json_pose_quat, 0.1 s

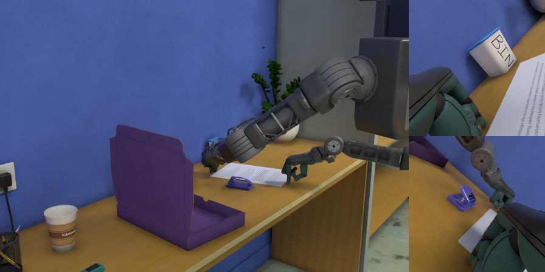R 459 56 763, 22 26 -94, 61 72 34, 0, tips 21 43 81, 18 45 124, 6 43 74, -10 40 66. L 729 249 761, 43 -12 -90, -86 26 -45, 0, tips 21 -44 80, 18 -46 124, 6 -43 74, -10 -40 66. Base. Camera -901 1185 1374, 85 -47 -24, -49 -87 -1
{"right": {"position": [0.459, 0.056, 0.763], "rotation": [0.058, 0.340, 0.925, 0.160], "gripper": 0.000, "thumb": [0.021, 0.043, 0.081], "index": [0.018, 0.045, 0.124], "middle": [0.006, 0.043, 0.074], "ring": [-0.010, 0.040, 0.066]}, "left": {"position": [0.729, 0.249, 0.761], "rotation": [0.140, -0.582, 0.780, -0.181], "gripper": 0.000, "thumb": [0.021, -0.044, 0.080], "index": [0.018, -0.046, 0.124], "middle": [0.006, -0.043, 0.074], "ring": [-0.010, -0.040, 0.066]}, "base": [0.000, 0.000, 0.000]}

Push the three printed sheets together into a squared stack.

{"right": {"position": [0.462, 0.057, 0.759], "thumb": [0.021, 0.044, 0.081], "index": [0.017, 0.048, 0.124]}, "left": {"position": [0.726, 0.247, 0.757], "rotation": [0.140, -0.582, 0.781, -0.180], "index": [0.017, -0.048, 0.125], "ring": [-0.010, -0.041, 0.066]}}
